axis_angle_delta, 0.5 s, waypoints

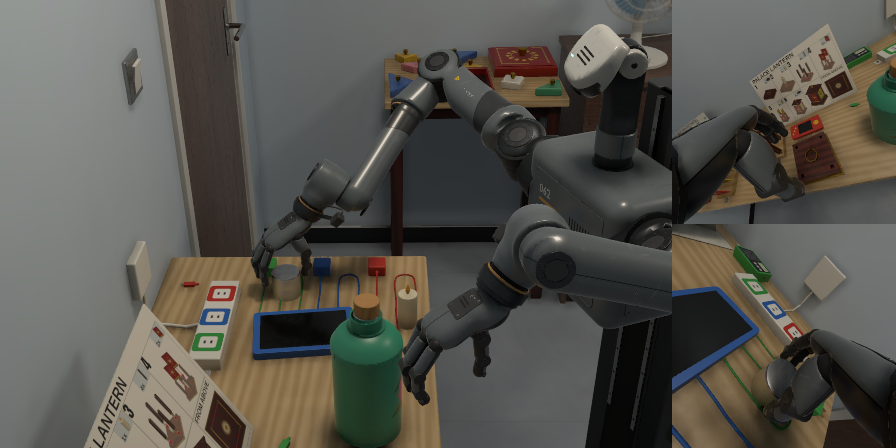R 541 -374 828, -1 -1 -100, 100 -5 -1, 69, tips 17 6 123, 28 92 125, 6 90 125, -17 91 121. L 488 310 1088, -1 1 -100, -100 8 1, 70, tips 17 -4 123, 28 -90 125, 6 -90 125, -16 -90 121. Camera 863 1085 1818, -25 -83 -51, -95 31 -4

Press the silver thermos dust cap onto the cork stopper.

right position: 0.0 0.0 -0.4; rotation: 0.74 0.45 -0.49 0.5; gripper: 5.4; thumb: 0.0 0.8 0.0; index: 0.0 -0.6 0.0; middle: 0.0 -1.0 0.0; ring: 0.0 -0.9 0.0
left position: 0.0 0.0 0.0; gripper: 7.0; thumb: 0.0 0.0 0.0; index: 0.0 0.0 0.0; middle: 0.0 0.0 0.0; ring: 0.0 0.0 0.0
